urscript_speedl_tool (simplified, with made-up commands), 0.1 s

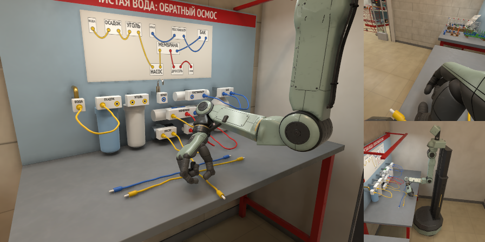R 60 357 623, 26 88 -39, -84 1 -54, 10, tips 22 35 129, 23 78 130, 7 52 90, -13 49 80. Base. Camera 396, 0 24 97, 100 1 0

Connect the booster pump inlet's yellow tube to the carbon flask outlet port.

speedl(in_tool([0.075, -0.128, 0.086, -0.19, 0.27, 0.50]), a=5)
rq_move(232)
set_thumb([0.000, 0.000, 0.000])
set_index([0.000, 0.000, 0.000])
set_middle([0.000, 0.000, 0.000])
set_ring([0.000, 0.000, 0.000])
set_base([0.000, 0.000, 0.00])
